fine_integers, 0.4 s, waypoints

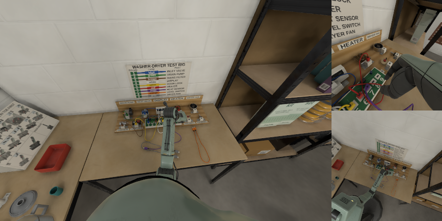R 632 -269 929, 35 13 -93, 7 -99 -12, 10, tips 20 36 149, 21 76 150, 8 53 89, -13 49 80. Base. Head -17 46. Camera 107 -24 1627, 67 -20 -72, -29 -96 0
63194,-26919,92909,-29640,-679,-5498,961,1953,3588,14923,2069,7636,14969,817,5284,8943,-1330,4866,7966,0,0,0,-2960,8001

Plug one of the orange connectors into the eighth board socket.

61300,-29460,93714,-27930,-7357,-1179,1386,1961,3286,14922,2057,7953,15029,813,5277,8946,-1328,4866,7976,5,1,7,-2957,8006
